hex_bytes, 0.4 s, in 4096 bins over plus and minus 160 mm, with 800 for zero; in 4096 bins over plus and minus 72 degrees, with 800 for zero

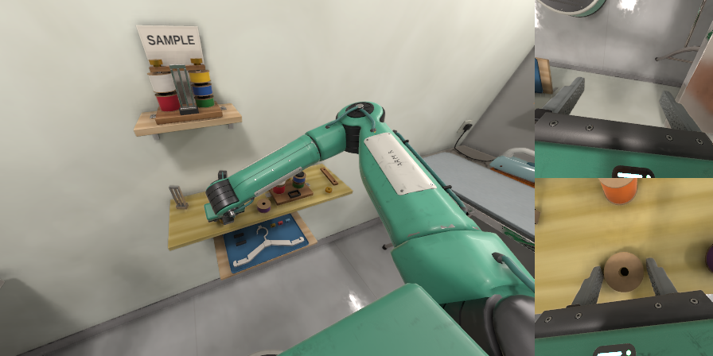R -145 490 409, -19 87 46, 93 0 38, 63. L -519 335 45, 0 100 0, -93 0 -36, 110. Base. Head -21 38. Camera 510, 0 62 78, 100 0 0

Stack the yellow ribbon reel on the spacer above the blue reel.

8047FF8048008008008B3800800800800800800000800800800800800
